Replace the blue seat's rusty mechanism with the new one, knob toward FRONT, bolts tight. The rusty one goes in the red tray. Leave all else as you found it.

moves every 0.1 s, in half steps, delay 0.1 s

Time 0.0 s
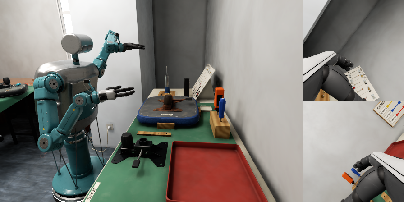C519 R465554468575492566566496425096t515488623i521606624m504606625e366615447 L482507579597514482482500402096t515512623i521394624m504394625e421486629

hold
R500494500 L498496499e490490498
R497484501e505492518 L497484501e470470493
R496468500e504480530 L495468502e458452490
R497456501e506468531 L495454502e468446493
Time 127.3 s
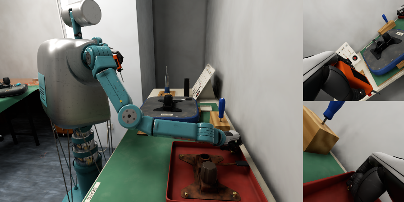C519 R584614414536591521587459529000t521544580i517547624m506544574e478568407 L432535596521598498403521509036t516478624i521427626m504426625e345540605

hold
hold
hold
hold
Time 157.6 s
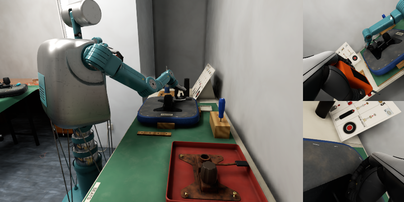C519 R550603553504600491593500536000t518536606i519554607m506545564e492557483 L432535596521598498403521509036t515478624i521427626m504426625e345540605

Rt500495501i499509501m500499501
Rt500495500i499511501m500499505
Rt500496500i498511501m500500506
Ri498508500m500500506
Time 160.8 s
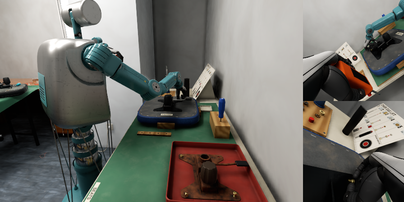C519 R550603553500600500567500574003t517534606i518560608m507543575e497559473 L432535596521598498403521509036t515478624i521427626m504426625e345540605

Ri501494500
hold
Rt500498499i500499498m500500499
Rm500500497
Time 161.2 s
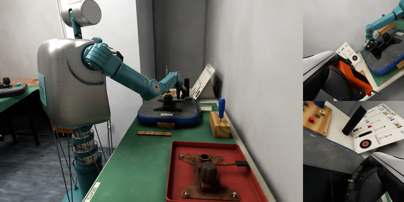C519 R550603553500600500567500574001t517534606i519557609m507543574e497559473 L432535596521598498403521509036t515478624i521427626m504426625e345540605

Ri500500499
Rt500502500i500497500m500500497
Rm500500498
Rm500500498
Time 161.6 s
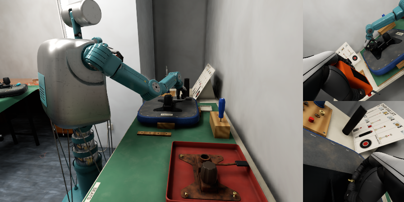C519 R550603553500600500567500574001t517534606i519556608m507544571e497559473 L432535596521598498403521509036t515478624i521427626m504426625e345540605

hold
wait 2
R499502502
R498500504
R496500505
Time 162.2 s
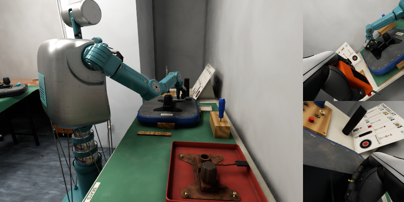C519 R550603553500600500567500574000t517534606i519556608m507544570e497559473 L432535596521598498403521509036t515478624i521427626m504426625e345540605

R496502505
R498502505
hold
R499502502
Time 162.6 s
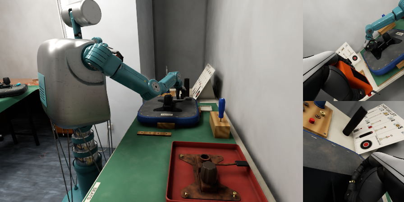C519 R549603554500600500567500574001t517534606i519556608m507544570e496559474 L432535596521598498403521509036t515478624i521427626m504426625e345540605

hold
R499504502
hold
R500502500
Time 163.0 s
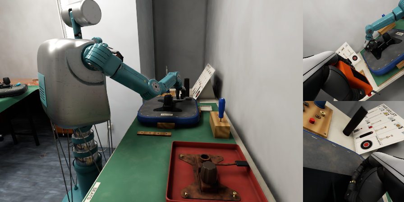C519 R549603555500600500567500574001t517534606i519556608m507544570e496559474 L432535596521598498403521509036t515478624i521427626m504426625e345540605

hold
hold
R498500499
R497502501
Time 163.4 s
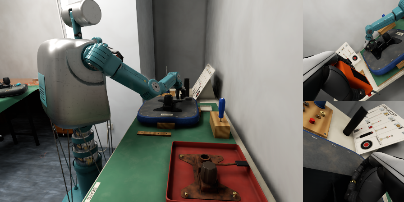C519 R549603555500600500567500574001t517534606i519556608m507544570e496559474 L432535596521598498403521509036t515478624i521427626m504426625e345540605

hold
hold
hold
Rt500501500i500499500
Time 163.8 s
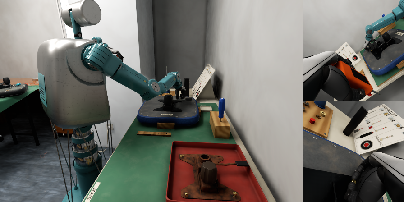C519 R549603555500600500567500574001t517534606i519556608m507544570e496559474 L432535596521598498403521509036t515478624i521427626m504426625e345540605

Rt500501500i500499500
Rt500499500i500501500
Rt500498500i500502500
Rt500497500i500503500
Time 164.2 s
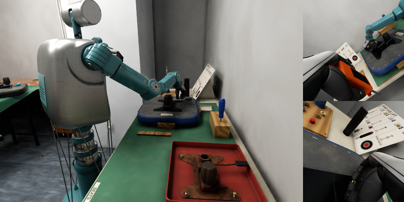C519 R549604555500600500567500574002t517533606i519557608m507544570e496559474 L432535596521598498403521509036t515478624i521427626m504426625e345540605

R500500500t500496500i499504500
Rt500496500i499508500m500500502
Ri499508500
Rt501500500i499506500m500500502
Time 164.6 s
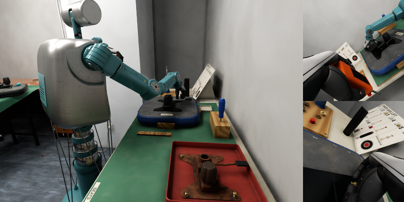C519 R549604555500600500567500574010t517528606i518564607m507543571e496559474 L432535596521598498403521509036t515478624i521427626m504426625e345540605

Rm500500503
Rt500501500
Rt500501500i500498500m499500500
R500498500m500500498
R500494500i500500501m500500501
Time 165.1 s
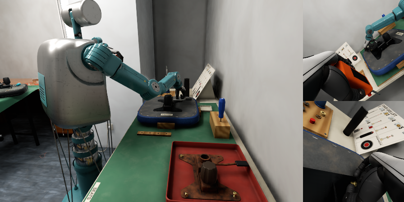C519 R549603555500600500567500574010t518530606i518565607m506543572e496559474 L432535596521598498403521509036t515478624i521427626m504426625e345540605

R500492500t500502500i500499500m500500501
R500496500t500502499m500500499
Rt500500499m500500501
Rt500500499i500498499m500500499
Rt500499500i500499500m500500502
R500494500t500499501
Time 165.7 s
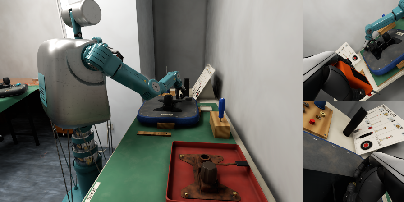C519 R549603555500600500567500574008t518531606i518564607m506543573e496559474 L432535596521598498403521509036t515478624i521427626m504426625e345540605

R500484500
R501472498500504500500
R502464495500510500500
R503458493500516500500
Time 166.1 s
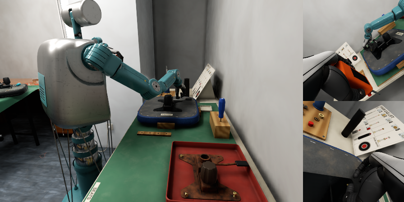C519 R549598554500600500569500572008t518530606i518564608m506543574e497558474 L432535596521598498403521509036t515478624i521427626m504426625e345540605

R504456491499522502500
R503466493499518502500
hold
R501498498498502499500
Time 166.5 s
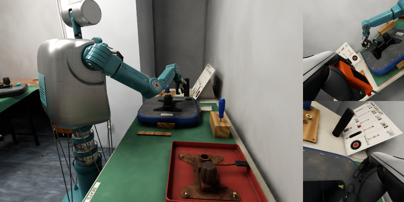C519 R550591553499600500577500564008t518530606i518564608m506543574e498557474 L432535596521598498403521509036t515478624i521427626m504426625e345540605

R500500500
hold
Rt500499501i500501502
Rt501494508i498509511m499498509
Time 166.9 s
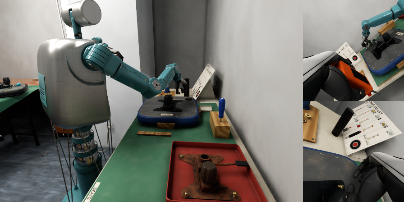C519 R550591553500600499577501564009t518530607i518564608m506543574e498557475 L432535596521598498403521509036t515478624i521427626m504426625e345540605

Rt501482516i499523517m498511532
Rt499467516i502535513m498540547
Rt497467508i507527505m500561537
Rt499479501i505514500m502550517
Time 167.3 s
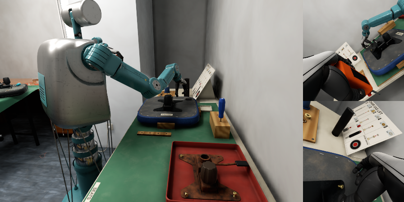C519 R550591553500600499577501564075t517499625i519599626m504579623e498557475 L432535596521598498403521509036t515478624i521427626m504426625e345540605

Rt498491498i505504499
Rt499496499i502503499m501509499
Ri502502499
Rt499507501i501500500m500497500
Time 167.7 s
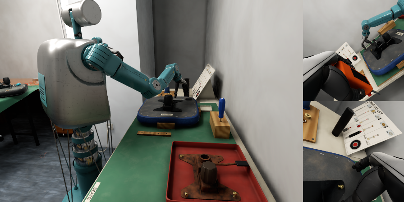C519 R550591553500600499577501564096t515489623i523601626m506605625e498557475 L432535596521598498403521509036t515478624i521427626m504426625e345540605

Rt500514501i501494500m500490500
R500500500503500499500t500515500i500491499m500487500
Rt500512500m500488500
Rt500512500i500492499m500488500
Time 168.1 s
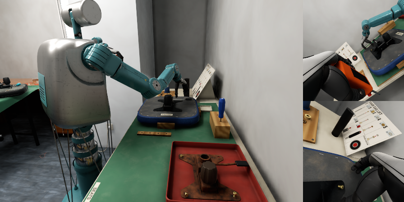C519 R550591553500600501577500564072t515505624i524592625m506592625e497558474 L432535596521598498403521509036t515478624i521427626m504426625e345540605

Rt500514500i500489500m500488500
Rt500513500i500487500m500488500
Rt500510500i500488500m500488500
Rt500509500i500488500m500488500
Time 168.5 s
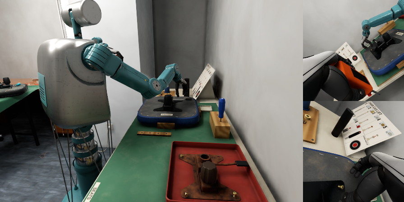C519 R550591553500600501577499564042t515520624i524578625m506577625e497558474 L432535596521598498403521509036t515478624i521427626m504426625e345540605

Rt500508500i500488500m500488500
Rt500499500i500499500m500499500
Rt500502500i500499500m500499500
Rt500503500i500496500m500497500
R498502499t500502500i500498500m500497500
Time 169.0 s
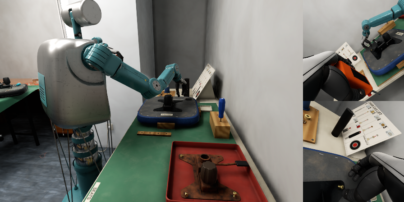C519 R550591553500600501577500564030t515525624i524570625m506569625e497558474 L432535596521598498403521509036t515478624i521427626m504426625e345540605

R498504499t500503499i500498499m500497499
R501506498t500501500i500499500m500499500
R501508498t500503500i500498500m500499500
R500508500t500502500m500499500
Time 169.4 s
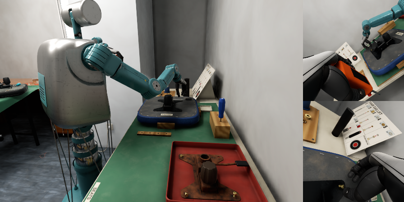C519 R550592553500600500577500564023t515528624i524567625m506566625e497558474 L432535596521598498403521509036t515478624i521427626m504426625e345540605

R500508500t499500500i500501500
R500508500t500502500i500499500m500498500
R500510500t500499500m500500501
R500510500t500503500m500499500
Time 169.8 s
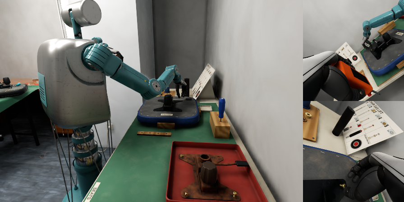C519 R550594553500600501577499564020t515530624i524566625m506564625e497559474 L432535596521598498403521509036t515478624i521427626m504426625e345540605

R500510500t500499500m500501500
R500508500
R500506500
hold
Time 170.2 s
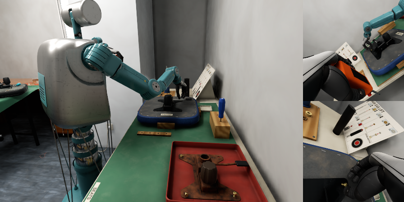C519 R550596553500600500577500564020t515529624i524565625m506565625e496559474 L432535596521598498403521509036t515478624i521427626m504426625e345540605

hold
R498502499500502500500
R498506499499506502500
R499510502499508502500
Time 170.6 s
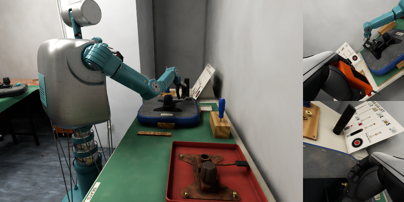C519 R549596553500600500578500563021t515529624i524565625m506565625e496559474 L432535596521598498403521509036t515478624i521427626m504426625e345540605

R499512502500508500500
R499512502500508500500
R500510500498508499500
R500508500498506499500
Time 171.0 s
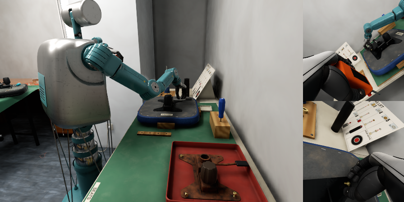C519 R549599553500600500582500558021t515529624i524565625m506565625e495560475 L432535596521598498403521509036t515478624i521427626m504426625e345540605

R500506500500504500500
hold
hold
Rt501505500i500496500m500495500
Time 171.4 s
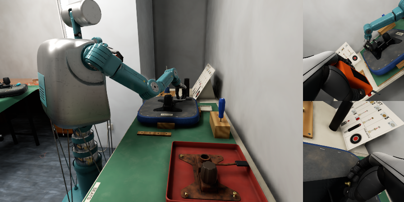C519 R549599553500600500583500556021t515529624i524565625m506565625e495559476 L432535596521598498403521509036t515478624i521427626m504426625e345540605

hold
Ri500496500m500495500
Rt500505500i500496500m500495500
Rt500506500i500496500m500495500
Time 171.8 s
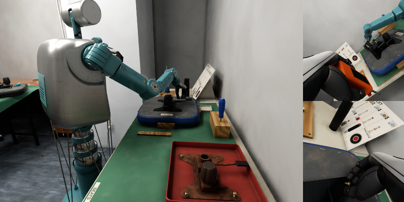C519 R549599553499600500583501556013t515531625i524560625m506559626e495559476 L432535596521598498403521509036t515478624i521427626m504426625e345540605

Ri500495500m500495500
Rt501508499i500495500m500495500
Rt501509499i500495500m500495500
Ri500495500m500500499
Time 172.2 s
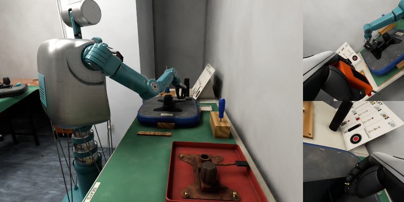C519 R549599553499600500583500556003t515535625i524554626m506553626e495559476 L432535596521598498403521509036t515478624i521427626m504426625e345540605

Rt501505498i499499499m500498498
Rt501508497i499499499m500497498
hold
Ri499497499m500497500
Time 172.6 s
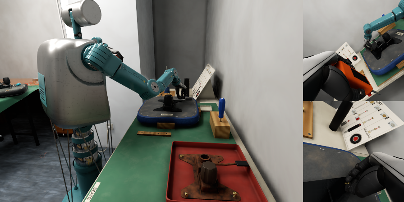C519 R549599553500600500583500556000t515538624i524554625m506552624e495559476 L432535596521598498403521509036t515478624i521427626m504426625e345540605

hold
hold
R497506501
R495506502
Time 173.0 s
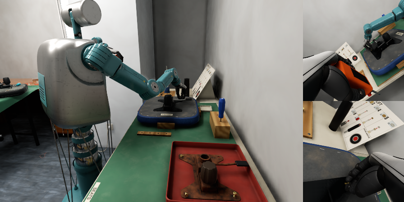C519 R549599553500600500583500556000t516538624i523554625m506551625e495560476 L432535596521598498403521509036t515478624i521427626m504426625e345540605

hold
R494508504
R491508505499498502500
hold
hold
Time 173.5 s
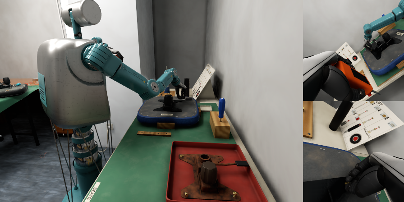C519 R549599553500600499583500556000t516538624i523554625m506551625e495560476 L432535595521598498403521509036t515478624i521427626m504426625e345540605

R487510510502498501500
R484512512
R484512512501496503500
hold
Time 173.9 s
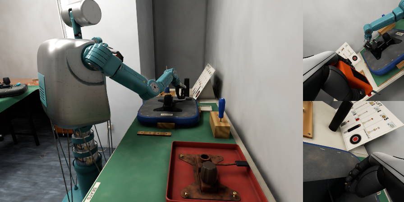C519 R549599554501600500582499557000t515538624i523554625m506551624e494560476 L432535595521598498403521509036t515478624i521427626m504426625e345540605

hold
hold
R499500502500500500500
hold
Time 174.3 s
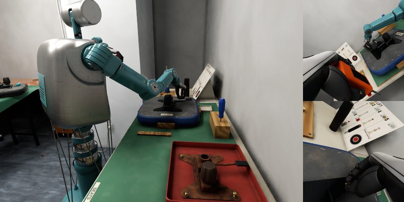C519 R549599554501600500582499557000t515538624i523554625m506551625e495560476 L432535595521598498403521509036t515478624i521427626m504426625e345540605

hold
hold
hold
R500500500500500500500
